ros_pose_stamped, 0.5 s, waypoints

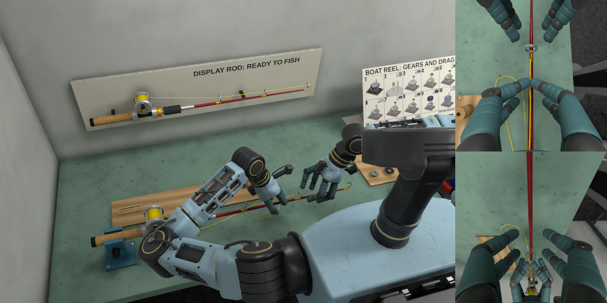R 391 -50 119, 0 42 -91, -100 0 0, 35, tips 18 -26 131, 19 26 131, -19 26 131, -19 -26 131. L 391 58 110, 0 -47 -88, -100 0 0, 0, tips 19 5 129, 19 -8 129, -19 -27 131, -19 27 131. Base. Camera -238 387 995, 69 -19 -70, -26 -97 0
right_pose: {position: {x: 0.3908, y: -0.0496, z: 0.1191}, orientation: {x: -0.690, y: 0.691, z: 0.152, w: 0.154}}
right_gripper: {position: 0.0353}
right_thumb: {thumb_x: 0.0184, thumb_y: -0.0259, thumb_z: 0.1312}
right_index: {index_x: 0.0186, index_y: 0.0256, index_z: 0.1313}
right_middle: {middle_x: -0.0186, middle_y: 0.0260, middle_z: 0.1311}
right_ring: {ring_x: -0.0186, ring_y: -0.0261, ring_z: 0.1309}
left_pose: {position: {x: 0.3913, y: 0.0582, z: 0.1095}, orientation: {x: 0.685, y: -0.687, z: 0.169, w: 0.171}}
left_gripper: {position: 0.0000}
left_thumb: {thumb_x: 0.0185, thumb_y: 0.0046, thumb_z: 0.1293}
left_index: {index_x: 0.0186, index_y: -0.0082, index_z: 0.1289}
left_middle: {middle_x: -0.0186, middle_y: -0.0269, middle_z: 0.1313}
left_ring: {ring_x: -0.0186, ring_y: 0.0270, ring_z: 0.1311}
base: {forward: 0.0000, left: 0.0000, turn_left: 0.000}

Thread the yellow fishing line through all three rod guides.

right_pose: {position: {x: 0.3906, y: -0.0444, z: 0.1173}, orientation: {x: -0.689, y: 0.691, z: 0.152, w: 0.154}}
right_gripper: {position: 0.0351}
right_thumb: {thumb_x: 0.0184, thumb_y: -0.0258, thumb_z: 0.1312}
right_index: {index_x: 0.0186, index_y: 0.0254, index_z: 0.1313}
right_middle: {middle_x: -0.0186, middle_y: 0.0264, middle_z: 0.1312}
right_ring: {ring_x: -0.0186, ring_y: -0.0266, ring_z: 0.1310}
left_pose: {position: {x: 0.3908, y: 0.0203, z: 0.1104}, orientation: {x: 0.685, y: -0.687, z: 0.170, w: 0.171}}
left_thumb: {thumb_x: 0.0185, thumb_y: 0.0012, thumb_z: 0.1278}
left_index: {index_x: 0.0186, index_y: 0.0003, index_z: 0.1252}
left_middle: {middle_x: -0.0186, middle_y: -0.0272, middle_z: 0.1314}
left_ring: {ring_x: -0.0186, ring_y: 0.0271, ring_z: 0.1310}
